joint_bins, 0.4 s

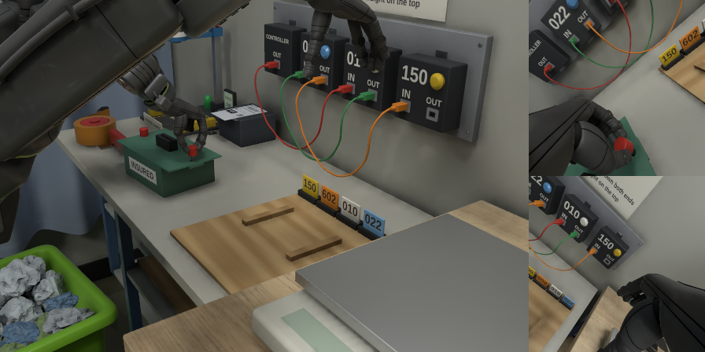R joints 138 42 -118 102 94 -68 58, 543 -168 345, 0 0 -100, 100 0 0, 81, tips 13 -10 103, 18 89 104, 3 90 105, -11 90 102, -24 88 86. L joints 111 60 -125 126 47 -65 88, 494 238 109, 4 2 -100, -99 -16 -4, 13, tips 13 -27 104, 20 -52 105, 5 -53 105, -9 -35 47, -18 -35 43. Torso joints 690. Base. Camera 75 -754 512, 47 79 -40, 86 -52 -1

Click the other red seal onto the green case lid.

128 128 128 128 128 128 128 255 128 128 128 128 128 128 128 128 128 128 128 128 128 128 128 123 127 127 127 122 130 131 0 128 128 128 128 128 128 128 128 128 128 128 128 128 128 128 128 128 128 128
